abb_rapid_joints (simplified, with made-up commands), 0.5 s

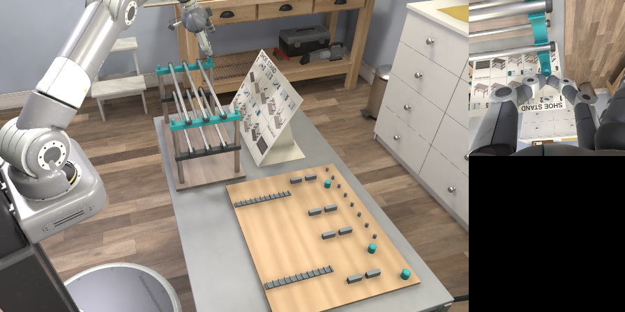R joints -21 50 21 53 -57 84 -40, 750 337 315, 30 -11 -95, 50 86 6, 1, tips 0 -13 176, 30 125 157, 0 10 178, -30 124 157. Torso joints 721. Base. Camera 49 -799 900, 45 62 -64, 81 -59 -1
MoveAbsJ [-21.4,49.6,21.4,53.1,-57.4,83.6,-40.3], v10, fine, tool0;
g_MoveTo 0.6;
Set_thumb [0.0,-13.4,176.1];
Set_index [30.3,124.5,157.1];
Set_middle [0.0,10.5,178.5];
Set_ring [-30.3,124.3,157.4];
Set_torso [721.1];
Set_base [0.0,0.0,0.0];

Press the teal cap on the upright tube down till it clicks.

MoveAbsJ [-21.5,49.9,21.3,53.3,-57.4,83.1,-39.9], v10, fine, tool0;
g_MoveTo 0.2;
Set_thumb [0.0,-7.0,174.9];
Set_index [30.3,117.5,163.1];
Set_middle [0.0,2.9,175.9];
Set_ring [-30.3,116.3,164.4];
Set_base [-0.1,0.0,0.0];
